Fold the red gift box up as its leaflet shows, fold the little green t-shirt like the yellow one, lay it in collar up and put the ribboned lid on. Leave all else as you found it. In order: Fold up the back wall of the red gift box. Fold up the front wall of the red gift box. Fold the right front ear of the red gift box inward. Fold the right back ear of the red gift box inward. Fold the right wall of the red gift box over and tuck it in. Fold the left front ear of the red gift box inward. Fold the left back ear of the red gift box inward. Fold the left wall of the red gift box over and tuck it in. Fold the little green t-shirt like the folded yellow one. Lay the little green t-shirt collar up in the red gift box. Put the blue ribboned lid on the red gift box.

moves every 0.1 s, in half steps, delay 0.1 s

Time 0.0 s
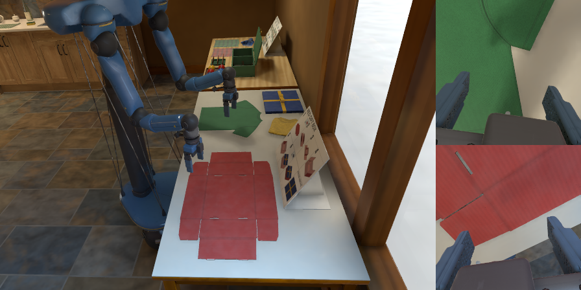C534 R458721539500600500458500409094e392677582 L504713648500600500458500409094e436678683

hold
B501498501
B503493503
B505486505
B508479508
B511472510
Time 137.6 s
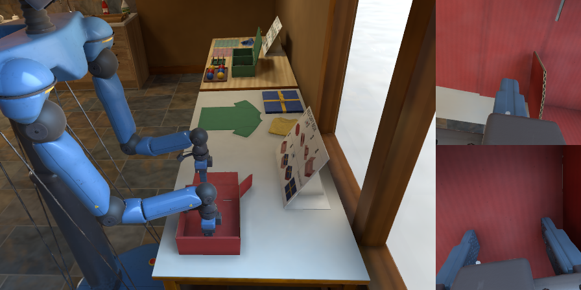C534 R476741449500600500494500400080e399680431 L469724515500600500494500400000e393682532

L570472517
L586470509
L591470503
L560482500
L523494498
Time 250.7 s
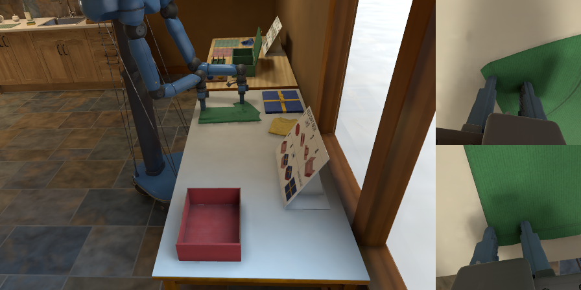C534 R460741718500600500494500400030e398682667 L526741733500600500494500400030e449676754

R500502500
L500502500500500500503
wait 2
R500502497500500500496
R500502497500500500490 L500502497499500502494
R500502497500500500490
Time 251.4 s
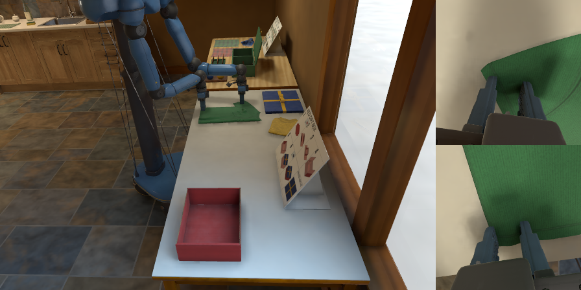C534 R460741718500600500494500400030e398682667 L526741733500600500494500400030e449677754

R500502494500500500494 L500502497500500500490
L498502496
R500502494500500500497 L498502496500500500490
L500502497
R500502494500500500496 L500502497500500500497
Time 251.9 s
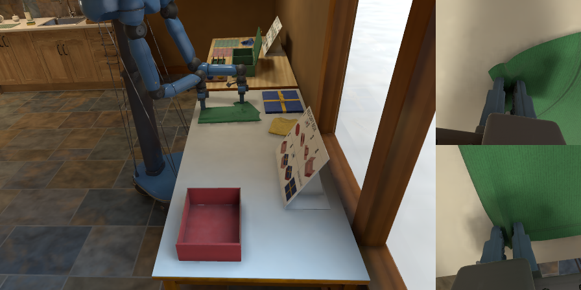C534 R460741717500600500494500400014e398682667 L526741732500600500494500400012e449676754

L501502496
R500502494500500500497 L501502496500500500497
R500502494 L500502497
R500502494500500500497 L500502497500500500503
L498502496
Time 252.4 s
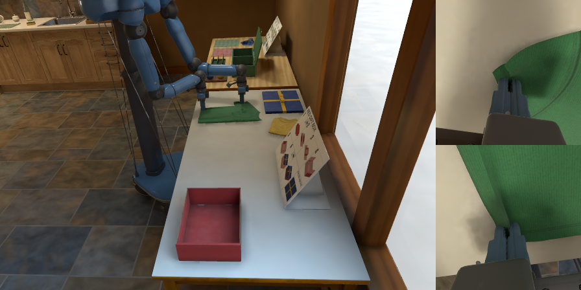C534 R460741716500600500494500400005e397682666 L526741731500600500494500400003e449676754

R500502494 L498502496500500500495
L500502497
R500502494 L500502497
L500502497
hold
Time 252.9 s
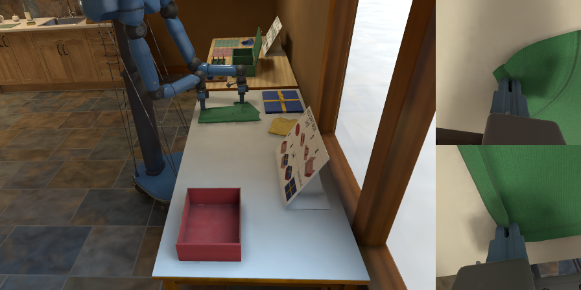C534 R459741715500600500494500400004e396682666 L525741730501600500494500400002e449676753

hold
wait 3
R500498497 L501494493
R501496496 L500486487
R500494494 L499482483
R500494494 L498480480
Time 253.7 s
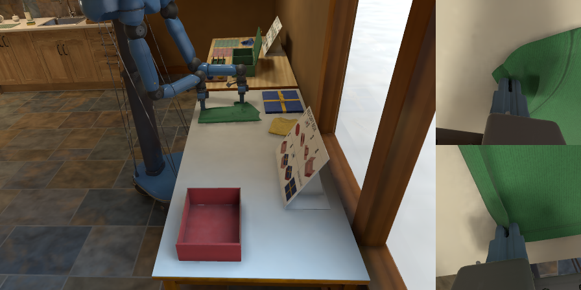C534 R460741715500600500494500400004e396682665 L525739728500600500494500400002e449676753

R498494493 L500478479
R498492493 L500476479
R500492494 L499476476
R500492494 L498476475
R499492492 L498476472499500502500
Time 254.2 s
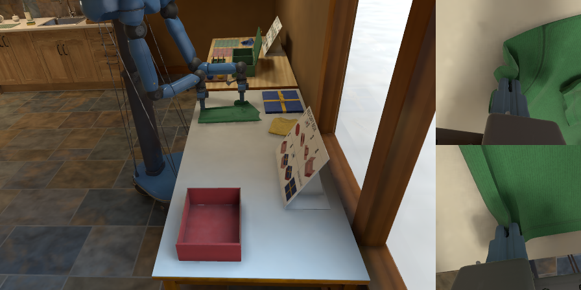C534 R459739713500600500494500400004e395682665 L525733722501600500494500400002e450676751

R499492492 L497476469
R499492492 L497478469
R499494492 L497480469
R499496492 L497484469
R499496492 L499488467
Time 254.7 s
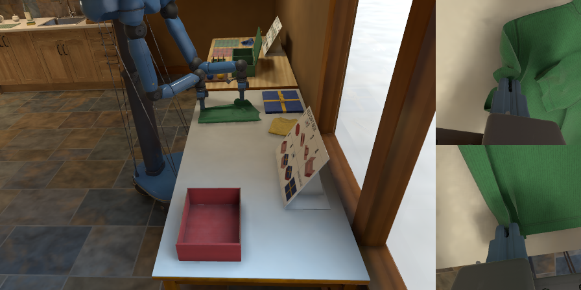C534 R459737710500600500494500400004e394682664 L525727714500600500494500400002e452674748

R499496492 L497492466
R499496492 L497494466
R498498490 L497498466
R498500490 L499504467
R499500492 L499508467
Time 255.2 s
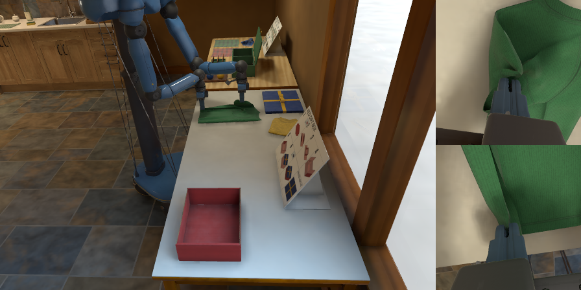C534 R459736708500600500494500400004e393682663 L524726705500600500494500400002e454673744

R499502492 L499510467
R499502492 L497512469
R501502493 L499514470
R501502493 L498516472
R499504492 L496518473
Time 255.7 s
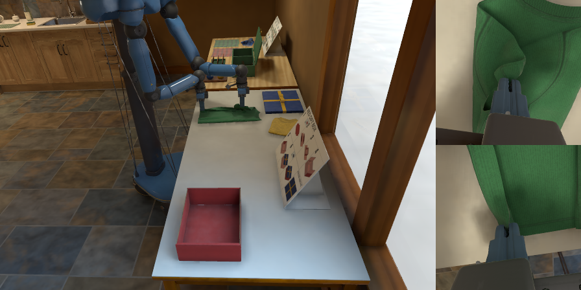C534 R459737706500600500494500400004e392682662 L524729696500600500494500400002e456671739

R499504492 L498518475
R500504494 L499516476
R498504496 L500516479
R498504496 L499516483
R500502494 L499512483
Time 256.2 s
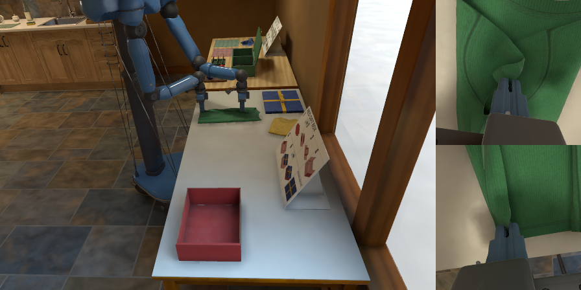C534 R459738704500600500494500400004e391682661 L523734689500600500494500400002e458668735

R500502494 L499510486
hold
hold
hold
L500500500
hold
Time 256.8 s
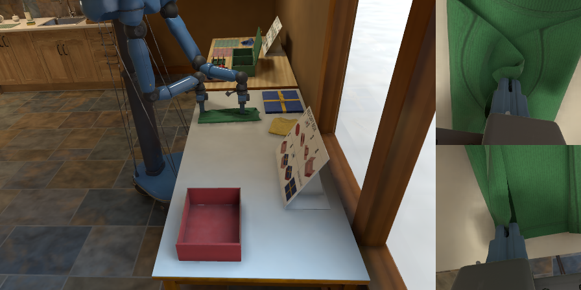C534 R459738703500600500494500400004e391682661 L523736687500600500494500400002e459667734

hold
R500500497500500500512 L500498494500500500514
R499500492500500500525 L498498490500500500526
R499498489 L499496489
R497498487500500500530 L499496489500500500528
R499498486 L499498486
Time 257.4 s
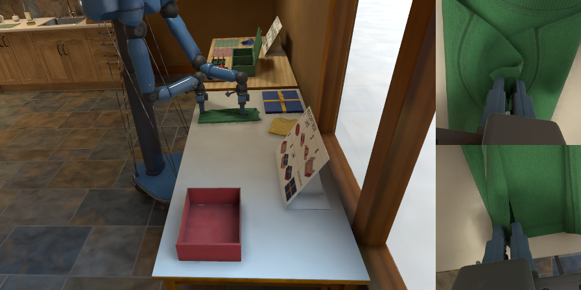C534 R459738702500600500494500400017e390682660 L523736685500600500494500400020e459667733

R500500484 L499498486
R499500483 L499498483
R497498482 L500498479500500497500
R498498480 L499496476
R500498479 L498496475500500497500
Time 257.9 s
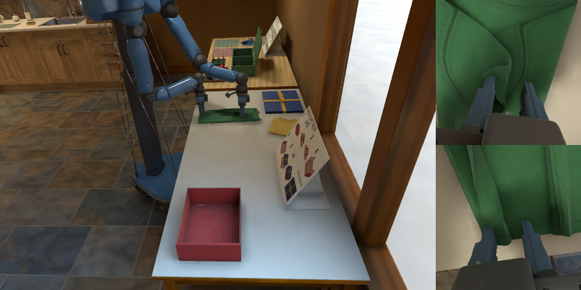C534 R458738697500600500494500400034e388682659 L523735681501600500494500400034e460665730

R498496477 L498498475501500496500
R498496477 L499498476500500494500
R498496477 L501496483
R500494479 L501496490500500497500
R501488480 L497488495500500494500
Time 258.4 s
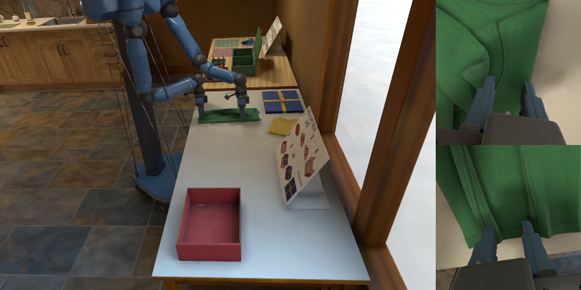C534 R458737691500600500494500400034e385682658 L523735675504600500494500400034e461663726

R500478482 L493480499
R500464482 L486468504501500496500
R501454480 L481456507500500494500
R503446481 L477448509
R504444483 L478448510500500497500
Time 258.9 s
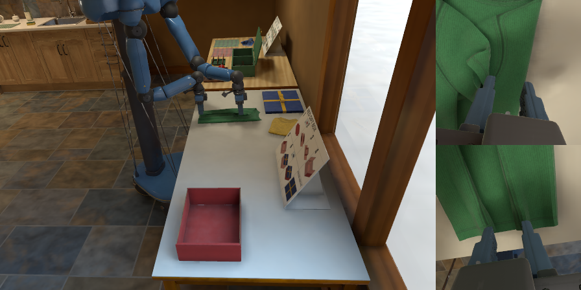C534 R458729685500600500494500400034e384682658 L520728675509600499494500400034e456667729

R503464490 L486468507
L496490502
hold
hold
B500499501
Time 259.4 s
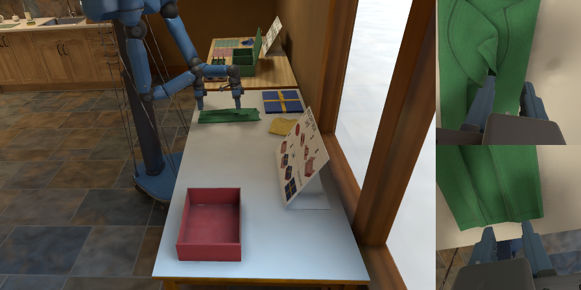C534 R459722683500600500494500400034e385682658 L517720676510599499494500400034e453669731

B503493511
B508481528
B514470544
B517463553
B518462554
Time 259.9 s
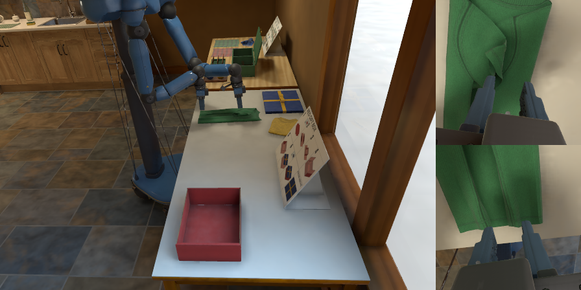C534 R462721682500600500502500400034e391682651 L520720680510599500502499400034e453669728

B515467547
B510478532
B504492514
hold
hold
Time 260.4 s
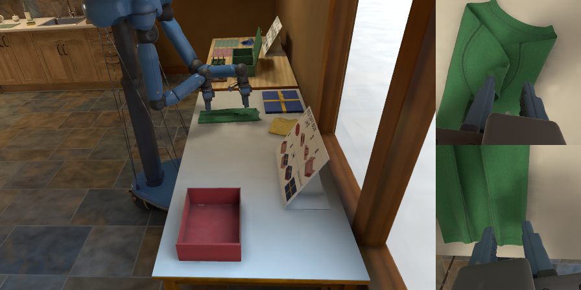C534 R470722676500600501516501401034e404682636 L529721682510600502517500401034e453669722

hold
hold
hold
hold
hold
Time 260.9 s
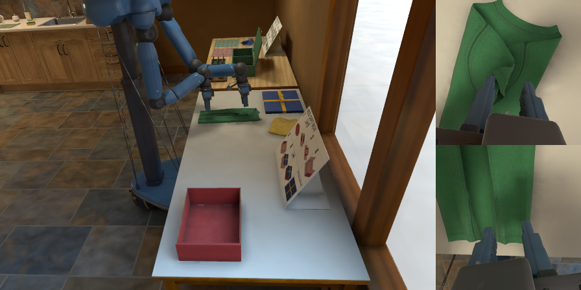C534 R470722677500600500516500401034e403682637 L528720683510599502516500401034e453669723

hold
hold
R495500491500492500500 L484500526502514501500
R491500477500482500500 L470500548503528503500
R489500475500478500500 L461500556502534504500
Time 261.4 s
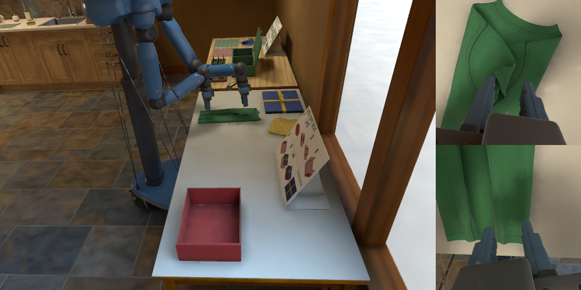C534 R469722677500600500519500402034e403682637 L527720685510600502512500401034e452670724

R487500478500478500500 L459500555500534503500
R488502480500478500500 L458502553500534503500
R490502481500476500500 L457502548503534503500
R490502484500476500500 L457500539503534503500
R490502487498476499500 L455502532503534503500
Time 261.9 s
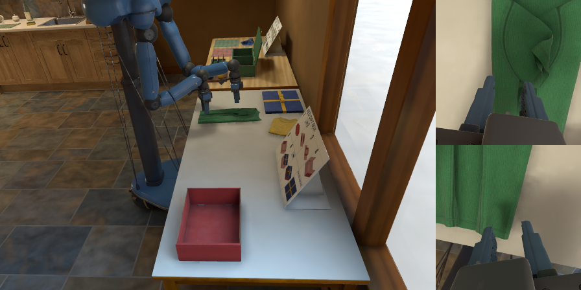C534 R466722670500600501539501408034e397682634 L515721700508600500480501402034e440677733

R489504491498476499500 L453502525502534504500
R490504497500476500500 L449502520502534504500
R490502499500474500500 L447502513502534501500
R490504499499472502500 L443504509502536501500
R490506499499472502500 L437506507502538504500
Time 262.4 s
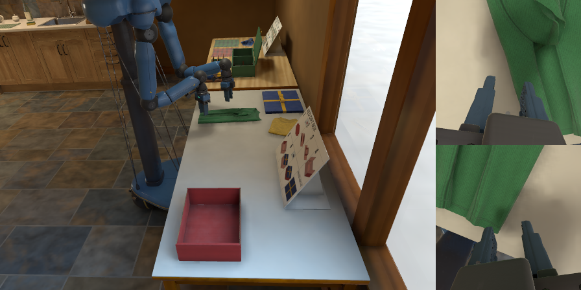C534 R464723668500600500560500420034e394681632 L502721706505600499449502414034e428681739

R489508501500470500500 L434506507502538504500
R490508502500470500500 L434506507502538504500
R490508502500470500500 L432508506502538504500
R490510502500470500500 L435510506502536504500
R490510502500470500500 L441510505502536504500
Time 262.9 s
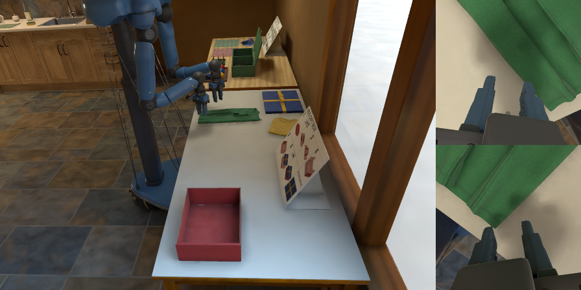C534 R461725669500600500580500440034e392681631 L484723708502600500421501439034e414682745

R492510504500472500500 L449510504500534503500
R495512503500474500500 L456512502499532502500
R497512503500476500500 L463514500500530500500
R496512505500476500500 L467516496502528501500
R498514506500476500500 L471518491500530500500
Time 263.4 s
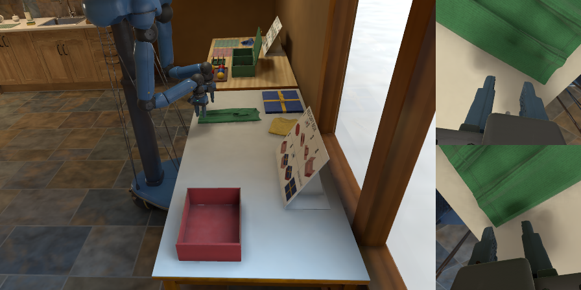C534 R459728669500600500593500463034e391681630 L470726709501600500406500467034e404682752

R498516506500476500500 L473522488500530500500
R498516509501478498500 L475522487500528500500
R498518509501480498500 L476524485499526502500
R498518506500482500500 L479524485499524502500
R498518506500484500500 L483522486500520500500
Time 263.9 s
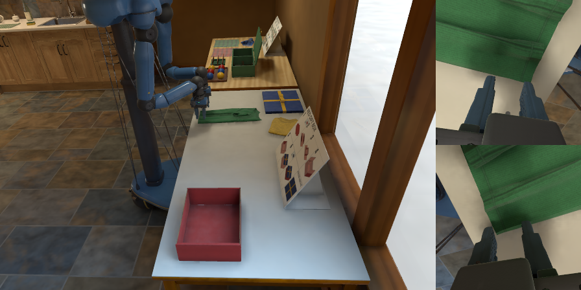C534 R458733671500600500599500485034e391681629 L463732706500600500400500494034e401681756

R498516506500488500500 L488522490500514500500
R499516504500492500500 L492520494500508500500
R502516501 L497516497
R500514500 L498514499
R500512500 L500512500
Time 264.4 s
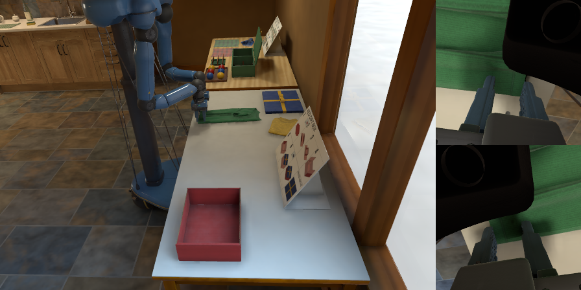C534 R458738673500600500600500495034e391681629 L460738703500600500400500505034e400681757

R500512500 L500512500
R500510500 L500510500
R500506500 L500506500
R500504500 L500504500
hold
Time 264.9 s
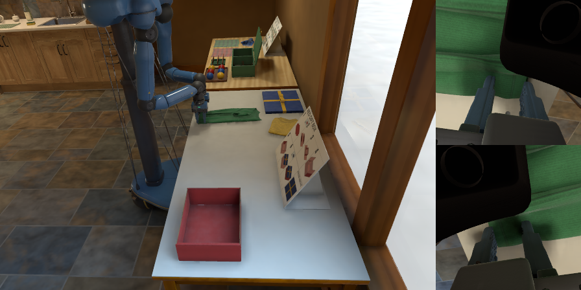C534 R458741673500600500600500494034e391681629 L460741703500600500400500505034e400681757

hold
R501504498500500494497 L502504501499500492500
R503504500499500486492 L503506500499500486492
R503504500 L503504500
R504506498500500497494 L504506501500500497490
R507506498 L507506501
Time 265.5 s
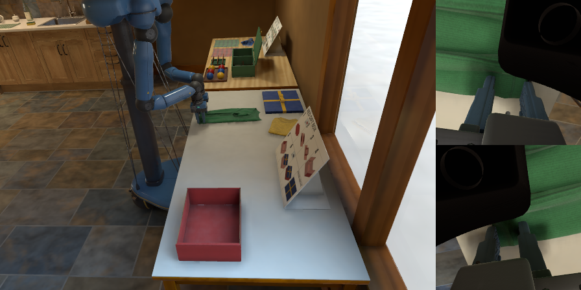C534 R458740673507600500600493495026e389680627 L460740703506600499400506505033e399680759

R507506498500500500496 L507506501502500501495
hold
R504504498499500502496 L506506500500500500495
R506504500 L507506501500500500500
R506506500500502500495 L507504501500500500496
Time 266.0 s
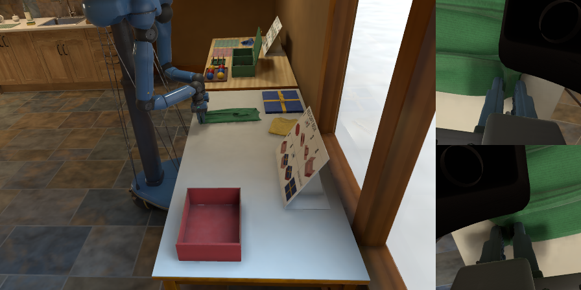C534 R459741673506600500600494495016e390680628 L461741703506600499400506505015e399681758

R506504500 L506506500502500501500
R504504498500500503497 L504506501502500501497
R504506498 L504504501
R504504498499500502497 L504506501500500500497
R504504498 L506506500
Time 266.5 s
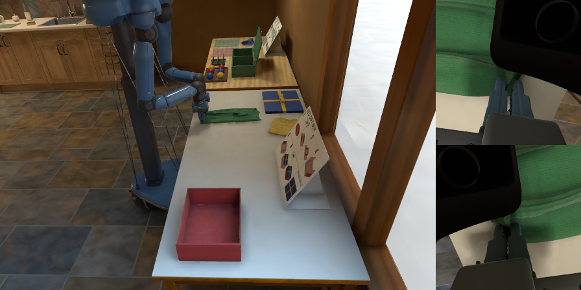C534 R460741673504600500600496494007e391681629 L462741703505600500400505506009e400681757

R504506498 L506506500500500503500
R506504500 L506506502
R507504498 L506506502
R504506498500500503500 L504506501500500500490
hold
